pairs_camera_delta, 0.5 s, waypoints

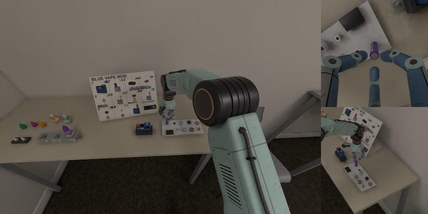R 44 58 755, 0 73 68, -54 -57 62, 26, tips 0 -22 146, 18 10 146, -18 10 146. Camera 1498, 0 -73 -69

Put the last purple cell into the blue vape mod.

position x=+0 y=+20 z=+18 grip=+2 thumb thumb_x=+0 thumb_y=+0 thumb_z=+0 index index_x=+2 index_y=+1 index_z=+1 middle middle_x=-2 middle_y=+1 middle_z=+1
